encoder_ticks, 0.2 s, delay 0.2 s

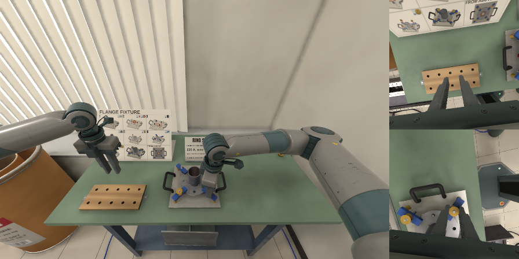R joints 81 27 -89 127 -99 92 28, 441 -65 211, 0 0 -100, -95 31 0, 26. L joints 84 64 -76 124 92 -98 60, 485 342 296, 0 0 -100, 0 -100 0, 29. Torso joints 709. Base. Head 0 35. Camera 143 1 751, 81 0 -58, 0 -100 0
2970,2351,1033,3490,926,3099,2368,26,2998,2779,1181,3460,3093,931,2726,29,709,0,0,2048,2048,2451

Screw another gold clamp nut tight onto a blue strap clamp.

2957,2349,1054,3488,928,3118,2804,16,3000,2779,1182,3459,3096,929,2726,29,707,0,0,2048,2048,2451
